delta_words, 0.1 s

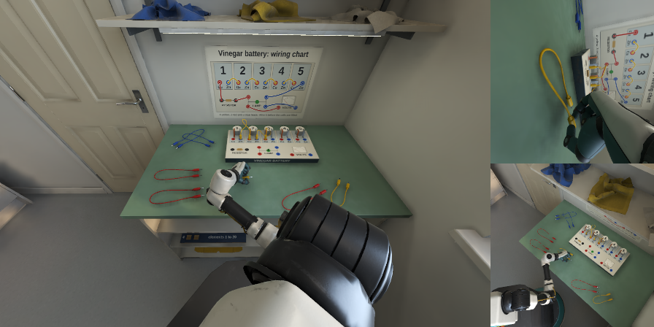R 21 612 499, 66 73 18, -19 -6 98, 2, tips 18 34 106, 18 58 108, 6 45 62, -10 43 56, -22 42 51. Base. Head -50 45. Camera 1484, 1 72 70, 100 -1 0

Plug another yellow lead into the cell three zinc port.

R right 4 up 32 away 9 tipaway 7 cw 5 tipleft 5 close 2t501503498i501496498m500499501r500500501l501499501 B500500500
